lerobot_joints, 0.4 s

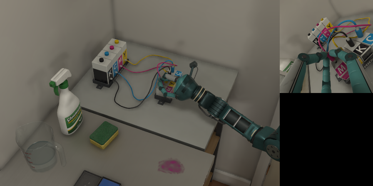R joints -8 3 87 140 -31 25, 614 130 941, 93 27 -25, -14 -36 -92, 6, tips 0 -7 149, 15 9 152, -8 5 150. Torso joints 675. Base. Camera -271 784 1960, 60 -38 -70, -55 -84 -2
{"j1.pos": -7.6, "j2.pos": 2.6, "j3.pos": 87.4, "j4.pos": 140.3, "j5.pos": -31.2, "j6.pos": 25.3, "grip.pos": 4, "thumb_x.pos": 0.0, "thumb_y.pos": -7.4, "thumb_z.pos": 148.6, "index_x.pos": 15.1, "index_y.pos": 8.7, "index_z.pos": 152.2, "middle_x.pos": -8.4, "middle_y.pos": 4.8, "middle_z.pos": 149.6, "t1.pos": 674.5, "forward.pos": 0.0, "left.pos": 0.0, "turn_left.pos": 0.0}

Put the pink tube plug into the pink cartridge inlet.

{"j1.pos": -7.6, "j2.pos": 1.9, "j3.pos": 85.6, "j4.pos": 142.6, "j5.pos": -32.9, "j6.pos": 22.5, "grip.pos": 0, "thumb_x.pos": 0.0, "thumb_y.pos": -2.8, "thumb_z.pos": 146.1, "index_x.pos": -1.4, "index_y.pos": -1.0, "index_z.pos": 143.2, "middle_x.pos": 3.1, "middle_y.pos": -1.1, "middle_z.pos": 142.5, "t1.pos": 674.4, "forward.pos": 0.0, "left.pos": 0.0, "turn_left.pos": 0.0}
